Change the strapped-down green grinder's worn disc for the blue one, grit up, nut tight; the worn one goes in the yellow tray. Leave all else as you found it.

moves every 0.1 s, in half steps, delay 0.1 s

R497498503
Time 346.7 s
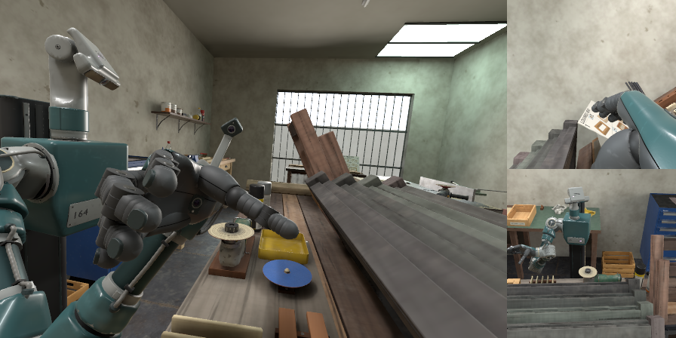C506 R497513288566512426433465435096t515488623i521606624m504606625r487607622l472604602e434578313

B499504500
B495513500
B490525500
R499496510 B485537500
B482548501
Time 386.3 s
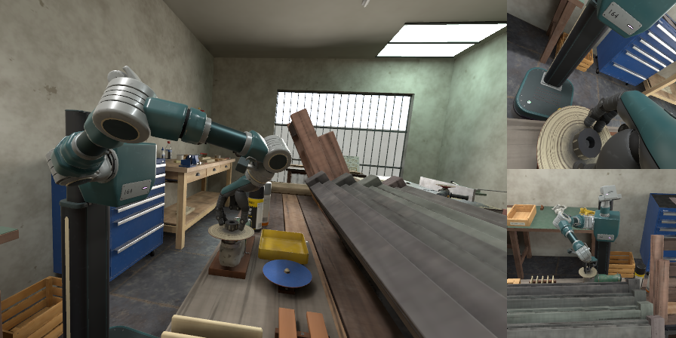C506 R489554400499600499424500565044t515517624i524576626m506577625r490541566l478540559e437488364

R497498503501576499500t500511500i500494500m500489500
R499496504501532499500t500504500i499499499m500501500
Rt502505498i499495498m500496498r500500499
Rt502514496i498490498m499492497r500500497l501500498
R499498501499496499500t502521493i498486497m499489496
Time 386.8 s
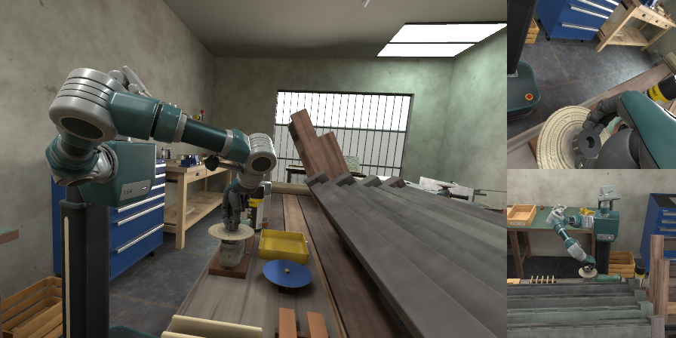C506 R489554400499600500460499592032t515524624i524570625m507571625r490541566l478539559e428489354

R499498501499462499500t502521494r500500497l501500497
R499498501499418499500t502521494m500490497r500500497
R499496501499392499500i498486496r500500497l500500498
R499496501500386500500r500500497l500500498
R499496501499386501500
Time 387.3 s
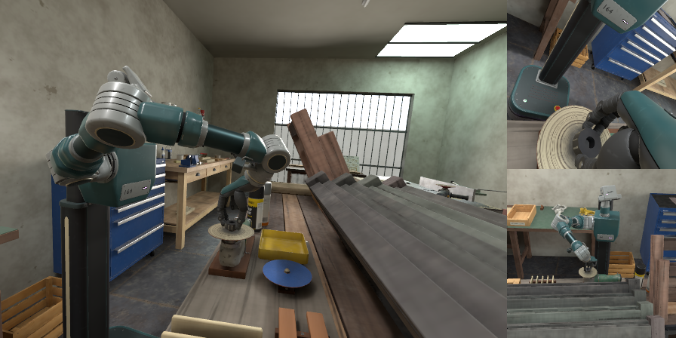C506 R489554400500600500415500553030t516525624i524569626m506570625r490540561l479540555e436491361

R499496501497386500500t501521494r500500497l500501498e534496555
R499496501499386499500e519480547
R499496501499386499500i498487497r500501498l500501498e506464541
R497496503497386500500e494456533
R497496503497386500500e483450522
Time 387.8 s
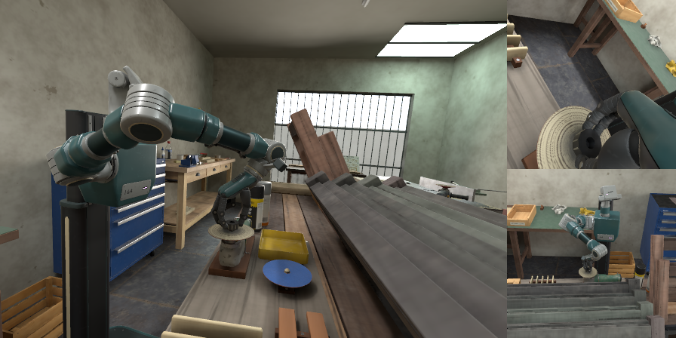C506 R489554400500600500412500453030t515524624i524568626m506569625r490541558l479541552e443488374

R499496501500386500500r499501499l500501499
R497496500500386500500e468466482
R497496500500388500500
R499496501500388500500t501522494m500492497r500501499
R499496501500386500500
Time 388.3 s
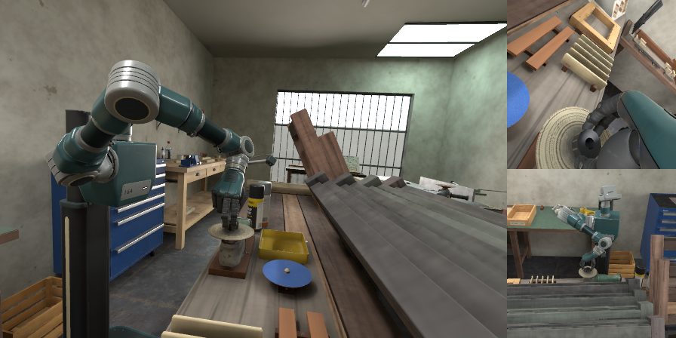C506 R489554400500600500496500400030t516523624i524568626m506569625r490542557l478542551e436478372

R497496500500386500500
R496496502500388500500
R497496500501388499500
R497496500501386499500
R496496502501386499500
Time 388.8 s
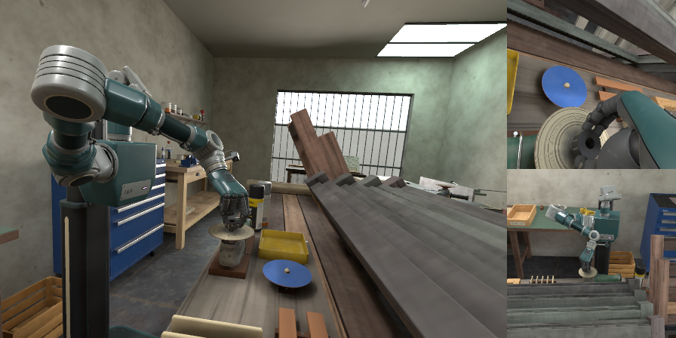C506 R489553400499600500584500446030t515524624i524568626m506569625r490543556l478542551e420481352

R497498503500396500500e435550435
R499500501500406500500
R500500503503422500500
R501498501504456498500
R500498503503486500500
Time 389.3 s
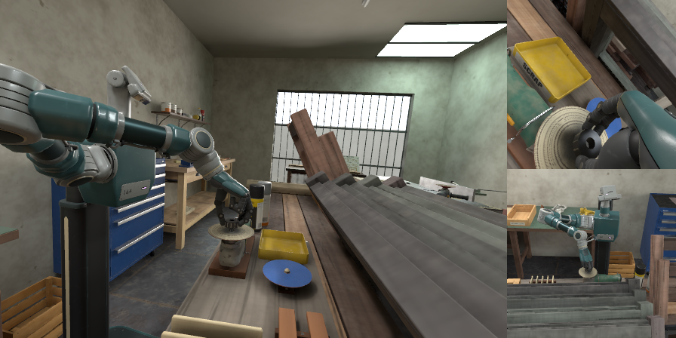C506 R489553400500600499596500527030t514524624i524568626m506569625r490543556l478542551e406493337

hold
hold
R497486500e494492500
R498474496
R496470480500506500500
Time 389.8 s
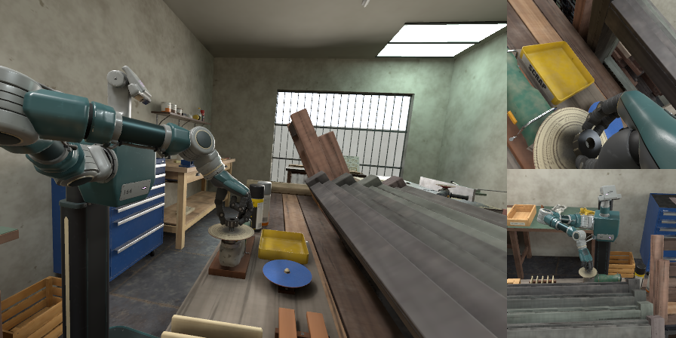C506 R489551400500600500596500529030t514524624i524568626m506569625r490543556l478542551e405493337

R494476459500512500500
R493484437500522500500
R491492424500530500500
R489498414500534500500e454514482
R490502410500536500500e454512485
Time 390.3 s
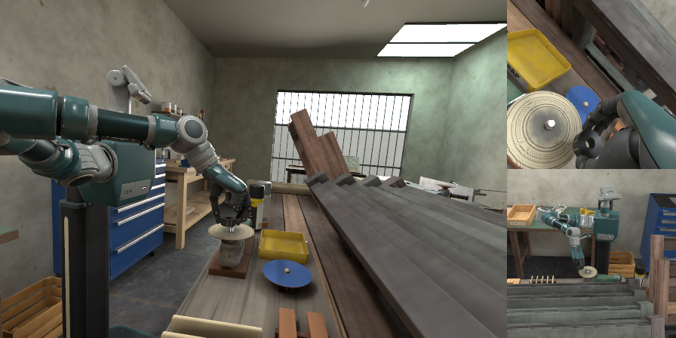C506 R487547385500600500599500511030t514524624i524568626m506569625r490543556l478542551e397494333

R491514418499536501500
R493534434499534501500
R496564463497530500500
R497586486499528499500
R497592500500528500500
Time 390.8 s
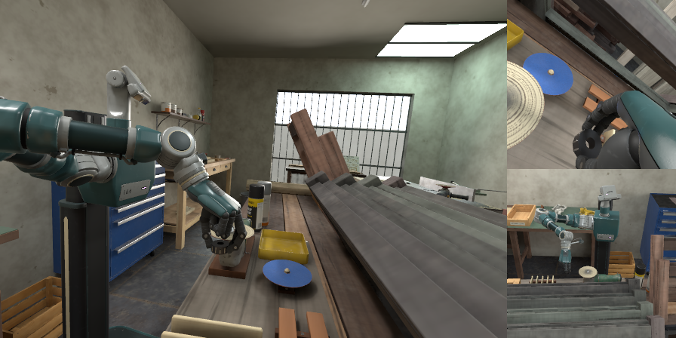C506 R486557368500600500598500481030t514524624i524568626m506569625r490543556l478542551e389499330

R497590503500526500500e531536499
R499584504499520499500
R500576503499510499500
R497556503500504500500
R497540503
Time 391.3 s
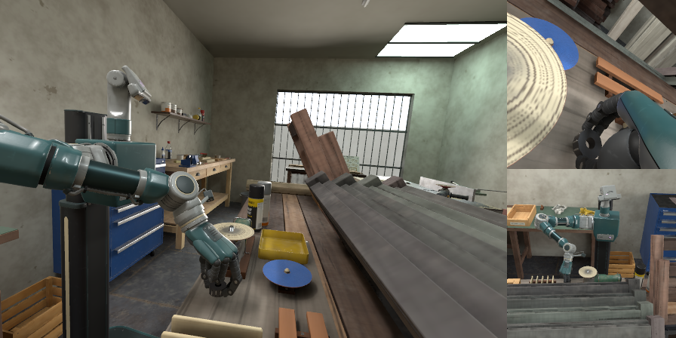C506 R486579368500600500593500464030t514524624i524568626m506569625r490543556l478542551e396507330

R499526501
R499520501t501517496i499491498m500494498
R499510501t500506499i500497499m500498499
Rt500499500i500501500m500501500
Rt500499500m500501500
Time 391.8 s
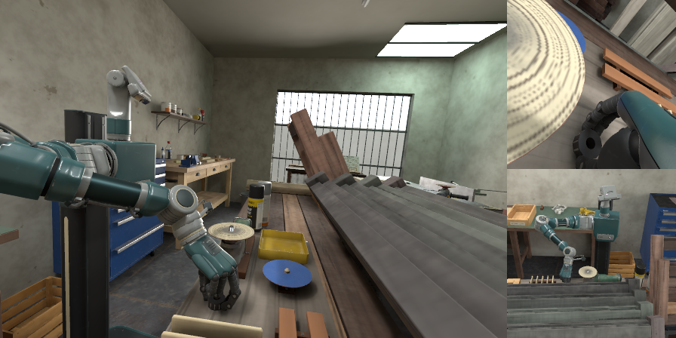C506 R486585367500600500593500464032t514523624i524569626m506570625r490543556l478542551e398510330

Rt500498500i499502500m500502500
Rt500498500i500502500m500502500
Rt501495500i500507500m500505500r500499501l500499501
Rt501491500i500511500m500509500r500497503l500500503
Rt501493500m501507500r500498506l501498505
Ri500504499l500499503
Rr500500503l501498504
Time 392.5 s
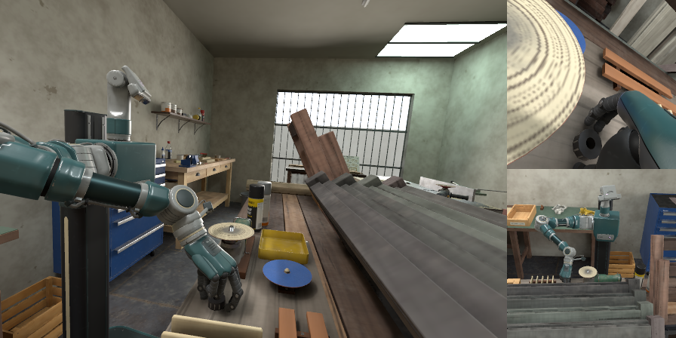C506 R486585367500600500593500464051t514514624i524580626m506579625r490540559l478541554e398510330

Rr500500502
Rr500500502l501499503
Rt500501500r500500502
Rr500500502
Rr500500502l500500501
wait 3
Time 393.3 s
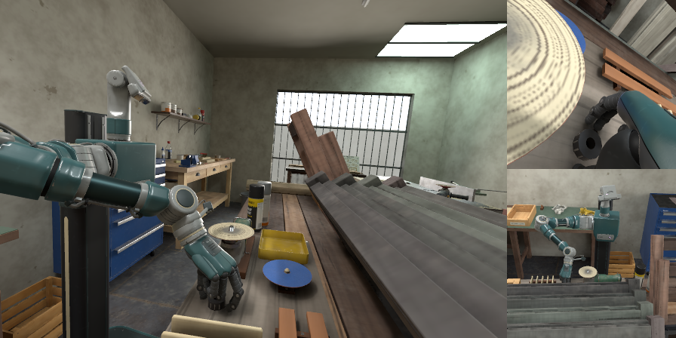C506 R486585367500600500593500464052t515513624i524580625m507580625r490540566l479539560e398510330

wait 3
R499476501
R499448501t500497500i500503500m500503500
R500418503t500492500i500508500m500508500
R497404503500502500500t500486500i500513500m500513500e477464501
R497400503505510494500t500483500i500515500m500516500
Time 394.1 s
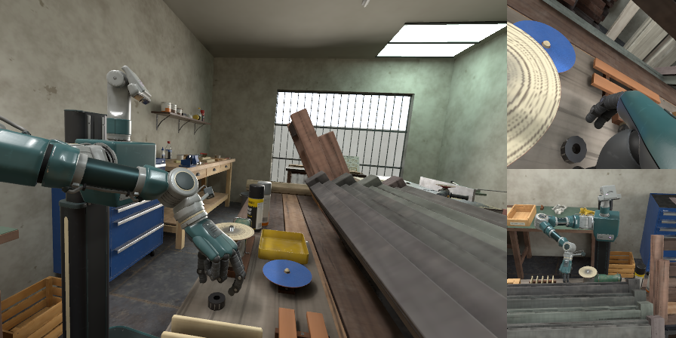C506 R486573367500600500593500464063t515508625i524586625m507586625r490540566l479539560e395507330

R497406503514520488500t501483499i500516500m500517500
R496408507519526485500t501488498i500511499m500513500
R495410517519528485500i500506499
R495428541519528485500
R496450561519528485500t500499500i500503499e515474511
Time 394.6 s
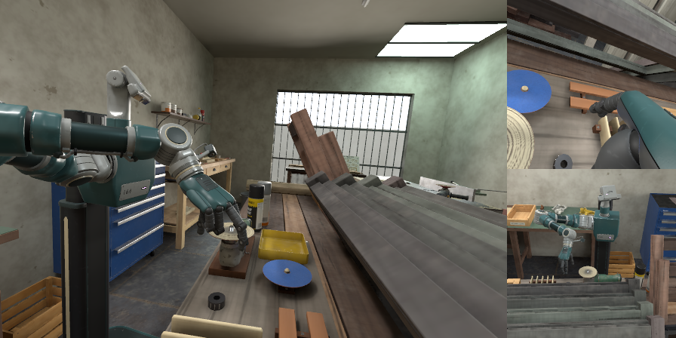C506 R485548370513598513583496445096t515488623i524604625m507606626r490540566l479539560e389501330

R496472578519528485500e529470516
R495488588519528485500
R497500584519528485500
R499506572515526489500
R504510558502516504500
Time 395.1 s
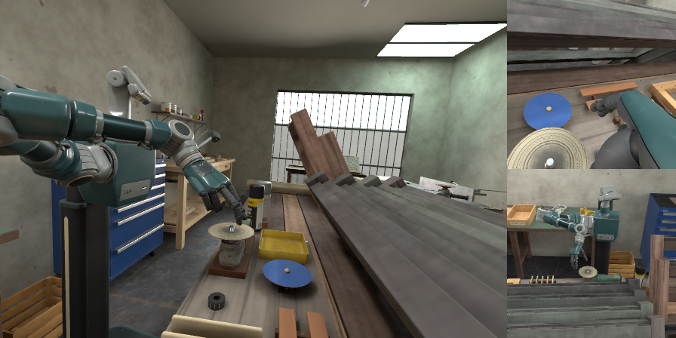C506 R485544390531592524566497425096t515487623i524606624m507606626r490540566l479539560e398494334

R509510546487506520500
R514516538480500531500
R516520530479500532500
R515522522479500532500e562474557
R515522516479500529500
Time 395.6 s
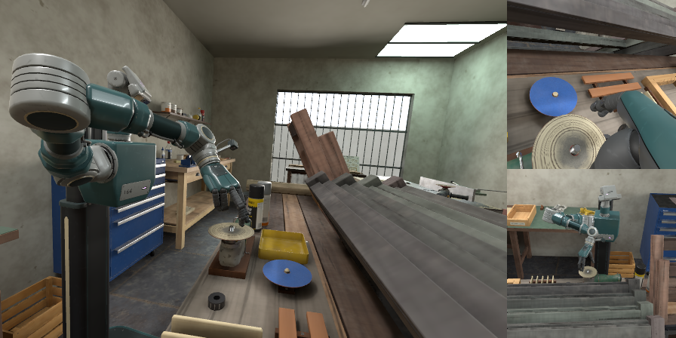C506 R488548400512599510562500422096t515488623i524606624m507606626r490540566l479539560e417486347

R512516514484500523500
R508514510489500517500
hold
R500502503497500503500
R499498501
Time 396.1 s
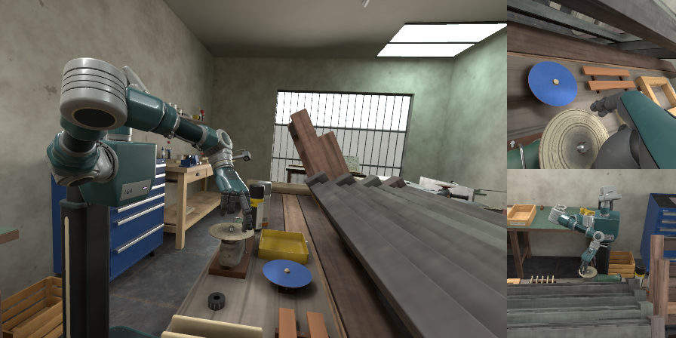C506 R490552402496600500562502422096t515488623i524606624m507606626r490540566l479539560e427484356

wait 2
Rt500497499i499504498m500502499r500500501
Rt499489495i499513493m499508495r500500512l500499505
Rt498483489i498520487m498516489r497523541l499507529
Rt502481486i498521485m498518487r495565545l494541544
Rt502486488m498511491r498582524l489578523
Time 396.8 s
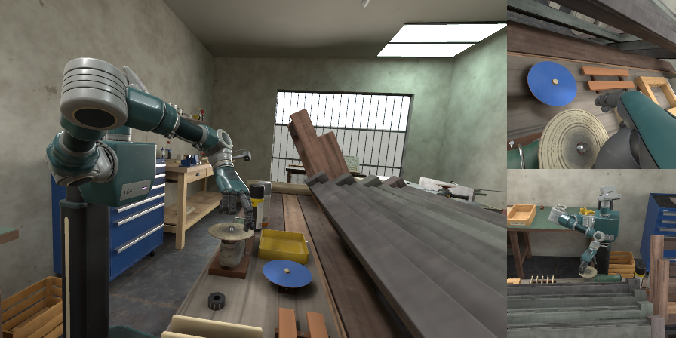C506 R490552402496600499562502422096t514474615i522620617m505618618r488549597l479540580e427484357

Rt500493493i499506493m499509493r500566497l492573498
Rt497497497r502531490l495545478
Rt499499499r501512494l501513489
R497502503t500503502i500497503m500497503r500499502l502503498
R497520503t501502501i500500501m500499500
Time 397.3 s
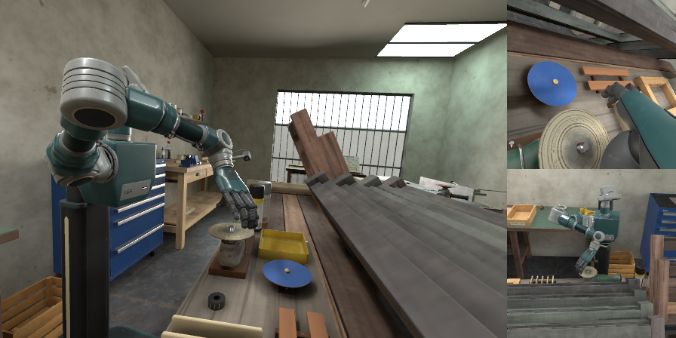C506 R490552402496600499562502422096t514464606i521629607m504630609r488629606l469622586e427484357

R499538504t500505503i500498501m500498500
R500546503t500503503i500497502m500497502
R500542503t500501501i500497502m500498501
R497534503499498499500t500504503i500496503m500498502
R497524503t500500501i500501500m500501500
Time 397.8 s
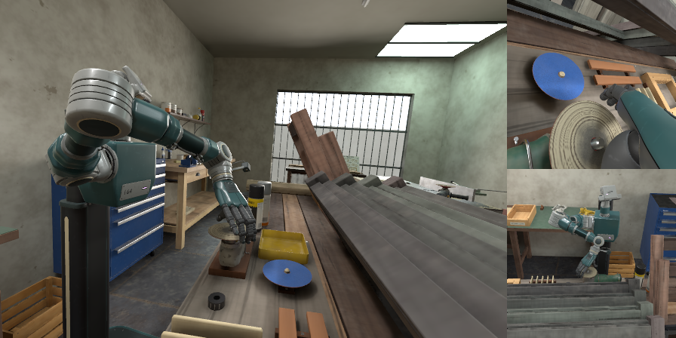C506 R490562402496600499562502422096t515468610i521625611m504626611r487626609l471620589e430488357

Rt500503502i500499500m500500501
R499504501t500507504i500496502m500497501
Rt500509506i500494503m500496502
Rt500504503i500498502m500498501r500495504l501497503
Rt500499500i500501500
